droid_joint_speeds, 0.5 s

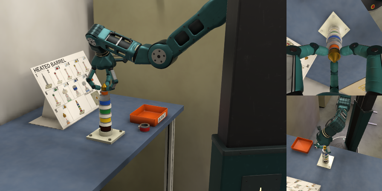R joints -61 41 67 -39 -98 -109, 393 424 207, -1 1 -100, -94 34 1, 29, tips 0 -23 136, 20 11 136, -20 11 136. Torso joints 840. Base. Camera -1011 436 652, 94 -11 -32, -12 -99 0

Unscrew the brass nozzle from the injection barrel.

[0.02, 0.31, -0.63, 0.06, -0.42, 1.02, 0.79, 0.000, 0.000, 0.000, 0.000, 0.000, 0.000, 0.000, 0.000, 0.000, 0.000, 0.000, 0.000, 0.000]
